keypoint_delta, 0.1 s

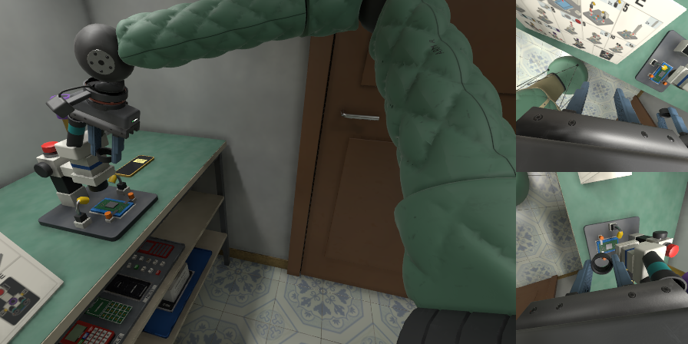R -324 243 477, -34 94 9, -93 -35 14, 35. L -408 159 249, 0 100 0, 2 0 100, 46. Base. Camera 1292, 0 52 86, 100 0 0

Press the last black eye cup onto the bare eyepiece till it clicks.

R512461533477494503499496504 L500500500 B500500500
